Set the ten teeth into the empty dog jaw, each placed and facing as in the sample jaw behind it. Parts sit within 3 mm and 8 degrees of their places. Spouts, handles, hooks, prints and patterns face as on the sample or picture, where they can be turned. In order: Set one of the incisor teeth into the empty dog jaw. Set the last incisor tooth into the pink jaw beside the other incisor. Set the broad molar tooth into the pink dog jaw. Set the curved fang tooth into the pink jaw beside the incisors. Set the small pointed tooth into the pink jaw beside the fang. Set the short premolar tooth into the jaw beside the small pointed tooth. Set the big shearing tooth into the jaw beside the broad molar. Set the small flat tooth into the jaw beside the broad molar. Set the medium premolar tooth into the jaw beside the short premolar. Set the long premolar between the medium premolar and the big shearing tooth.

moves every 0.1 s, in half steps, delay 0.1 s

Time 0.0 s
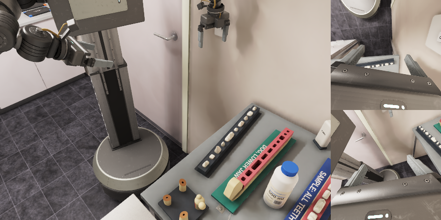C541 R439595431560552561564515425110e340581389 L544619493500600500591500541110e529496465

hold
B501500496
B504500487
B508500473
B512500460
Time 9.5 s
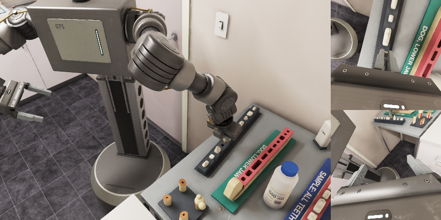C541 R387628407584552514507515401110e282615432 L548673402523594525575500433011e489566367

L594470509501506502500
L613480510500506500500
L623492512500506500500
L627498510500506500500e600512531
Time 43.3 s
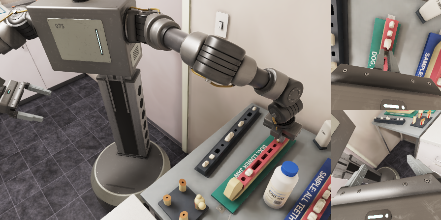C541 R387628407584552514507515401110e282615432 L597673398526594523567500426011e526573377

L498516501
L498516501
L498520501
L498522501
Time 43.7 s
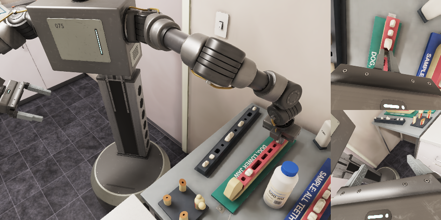C541 R387628408584552514507515401110e282615432 L597675398526594523567499426011e527575377

hold
hold
L498512501500500504517
L498504501
L498502501
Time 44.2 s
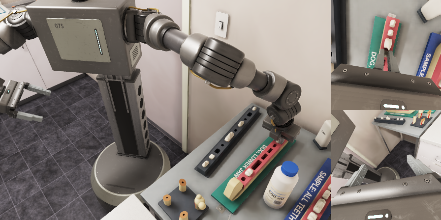C541 R387628408584552514507515401110e282615432 L597675398527594523567499426010e526575377

hold
hold
L497500504
hold
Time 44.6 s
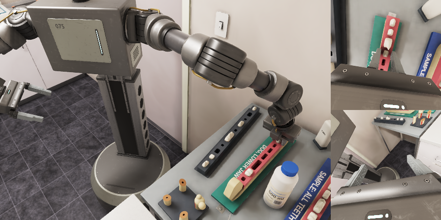C541 R387628407584552514507515401110e282615432 L597675398525594523567500426027e527574377

hold
hold
hold
hold
L500490500
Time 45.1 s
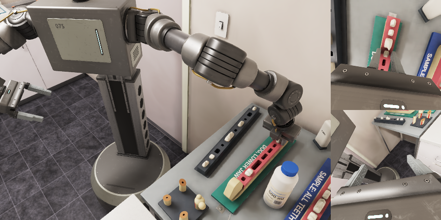C541 R387628407584552514507515401110e282615432 L597675398525594523567500426027e527574377

L500480500
L500462500
L500448504
L497446520
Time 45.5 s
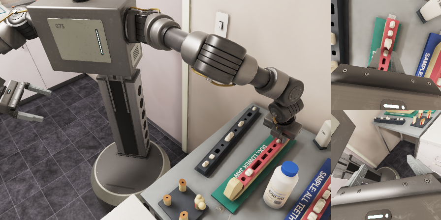C541 R387628407584552514507515401110e282615432 L597671398525594523567500426027e526571377

L495454540500498500500
L493472566500494500500
L492488589502492499500
L489504612503492501500
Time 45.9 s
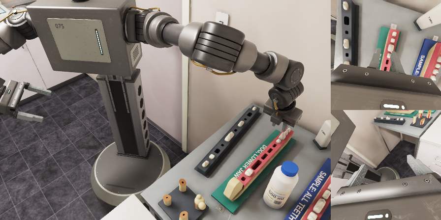C541 R387628407584552514507515401110e282615432 L596661406525594523569499427027e525564378

L488518626501492502500
L487532629500490500500
L488542626500490500500
L487546612502492499500
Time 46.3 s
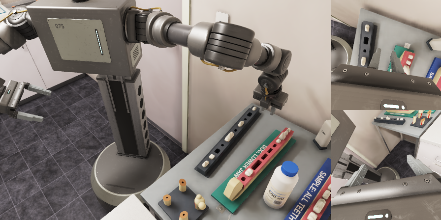C541 R387628407584552514507515401110e282615432 L593664431523594525573500432027e534567383

L489542591502494499500
L493530561500494500500
L495518537500496500500
L496508518
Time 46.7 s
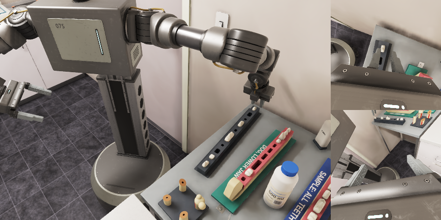C541 R387628407584552514507515401110e282615432 L591673451522594526577500436027e544574390

L498502505
hold
hold
L500518500
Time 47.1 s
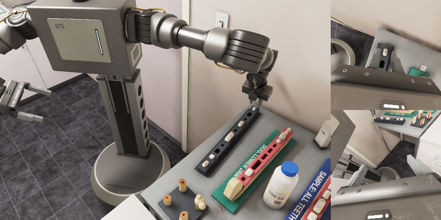C541 R387628407584552514507515401110e282615432 L591674453522594527577500436027e546575391

L500536500
L501538502
L500526500
L500512500
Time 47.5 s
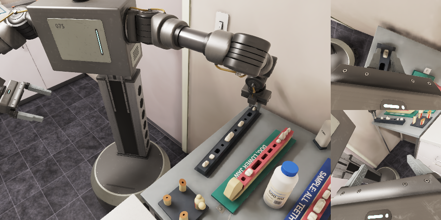C541 R387628407584552514507515401110e282615432 L591681453522594527577500436027e547578392

hold
hold
L500500500500498500472
hold
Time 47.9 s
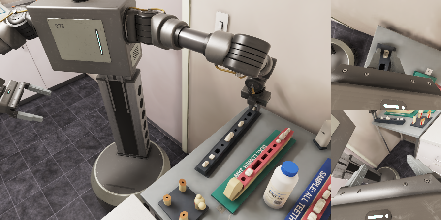C541 R387628407584552514507515401110e282615432 L591681453522594527577500436027e548579393

L500500500500500500500
hold
hold
hold
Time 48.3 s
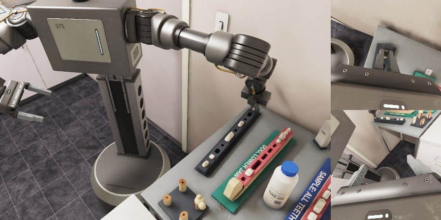C541 R387628407584552514507515401110e282615432 L591681453522594527577500437011e548579393

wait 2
L500490500
L499478498
L499462498500504500500
L500446496500510500500e490464494
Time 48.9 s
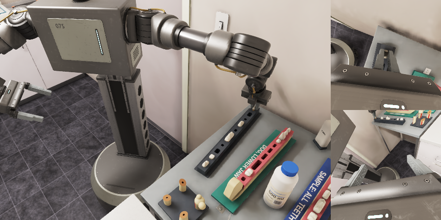C541 R387628407584552514507515401110e282615432 L591679453522594527577500437011e547578392

L500444484499524503500
L499450473499540503500
L499468462501560502500
L501484452502578503500
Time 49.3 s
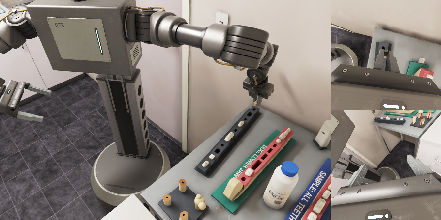C541 R387628407584552514507515401110e282615432 L591668450525594523565501424011e544571390

L503494443505588502500
L502498442507592501500
L500500438509594500500
L498500439512594500500
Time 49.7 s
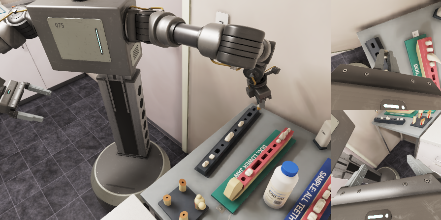C541 R387628407584552514507515401110e282615432 L591666438533594508510505401011e540570387

L498500439514594501500
L501500440514594501500
L501500440514592504500
L499500441513594507500
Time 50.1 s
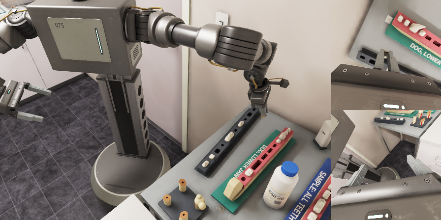C541 R387628407584552514507515401110e282615432 L591666425533594494445514418011e539570386

L500500438512596509500
L501500440509596511500
L499500441506596515500
L499500441503596517500e537484537
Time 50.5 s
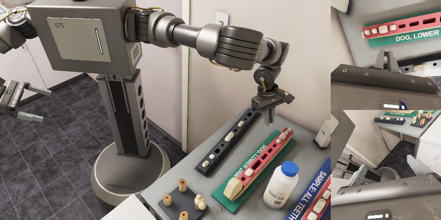C541 R387628407584552514507515401110e282615432 L591666412519597484404514474011e540570387

L499500441496596518500e549466555
L500498443490594519500e558472566
L500498450486582517500e558490566
L502502458485568515500e550502561
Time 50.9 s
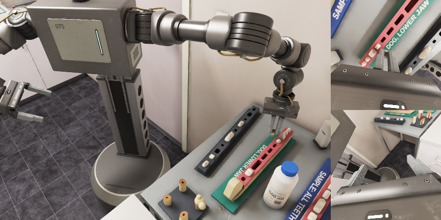C541 R387628407584552514507515401110e282615432 L591666400491597478410501543011e549566397

L501506470488548511500e538510548
L501508481492528507500e526516531
L498506492495512503500
hold
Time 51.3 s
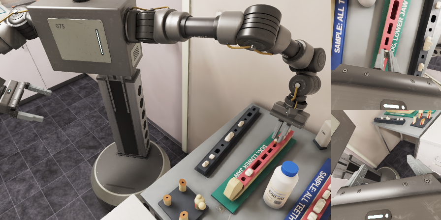C541 R387628407584552514507515401110e282615432 L591667393475594477432500573011e557567407

hold
hold
L502508499502500499500
L503516498
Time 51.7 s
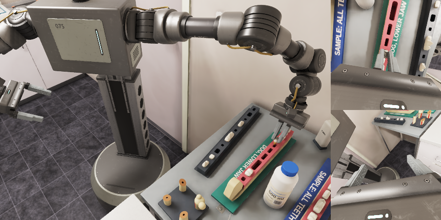C541 R387628407584552514507515401110e282615432 L591668393474594476433500574011e558568407

L502522499
L500524500
L500522500
L500520500
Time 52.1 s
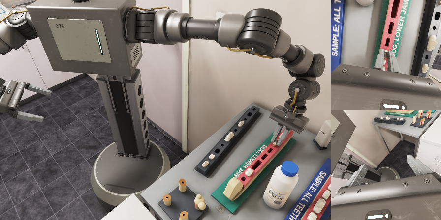C541 R387628407584552514507515401110e282615432 L591672392474594477433500574011e559570408

L500518500
L502516499
L502516499
L502520499
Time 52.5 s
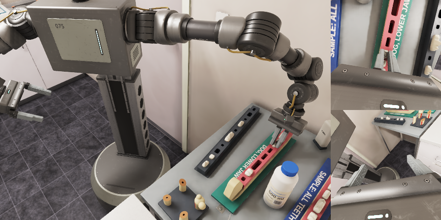C541 R387628407584552514507515401110e282615432 L591675392474594477433500574011e559572408

hold
L502522499
hold
hold
L502512499503500501517
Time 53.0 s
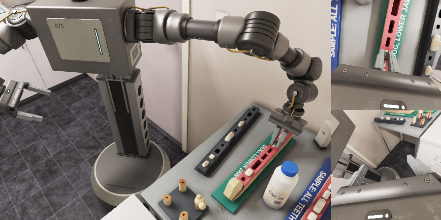C541 R386628408584552514507515401110e282615432 L591675392474594476433501574011e560573409

L501502502
L500500500
L498500501
hold
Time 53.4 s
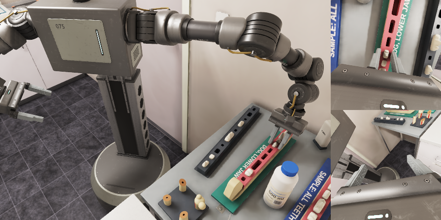C541 R387628407584552514507515401110e282615432 L591675392474594477433500574028e559572408

hold
hold
hold
hold
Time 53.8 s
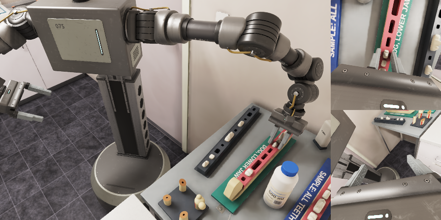C541 R387628407584552514507515401110e282615432 L591675392474594477433500574028e559573408

L500492500
L498484501
L492474502
L485470506500498500500
L469474515
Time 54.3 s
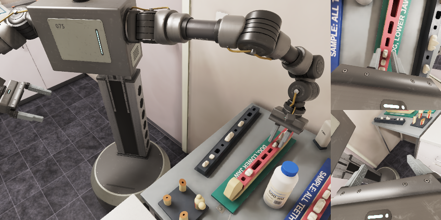C541 R387628407584552514507515401110e282615432 L590672393474594477433500574028e558570407

L449486524500496500500
L428494535502494499500
L410500543502492499500e458476457
L400502547502492499500
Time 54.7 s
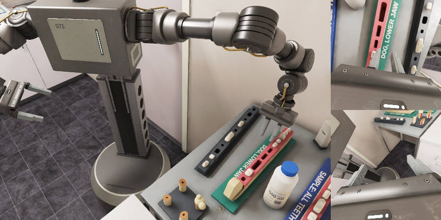C541 R387628407584552514507515401110e282615432 L580668397475594476431500572028e552565400

L400504547500492500500
L413512541500494500500
L430522534501494502500
L454522524503496501500
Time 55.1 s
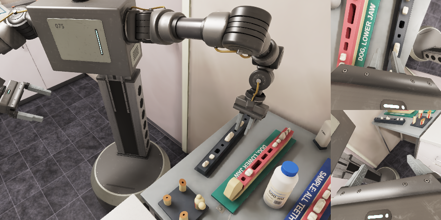C541 R387628407584552514507515401110e282615432 L560669407478594475427501568028e544563393

L472516516
L485506506
hold
hold
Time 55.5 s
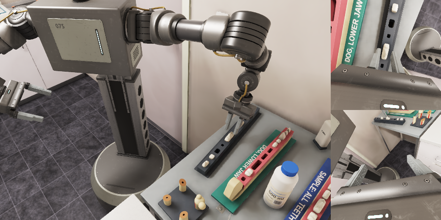C541 R387628407584552514507515401110e282615432 L553673410478594475425500566028e544565392

hold
L502510499
L502522499498500501500
L501532502
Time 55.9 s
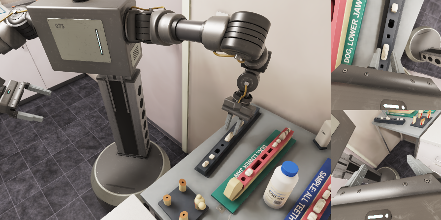C541 R387628407584552514507515401110e282615432 L553674410478594475425500567028e544565392

L501536502
L500530500
L500520500
L500510500
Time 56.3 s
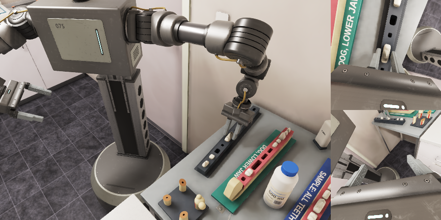C541 R387628407584552514507515401110e282615432 L553681410478594475425500566028e547570393

hold
hold
L500498500500500500472
hold
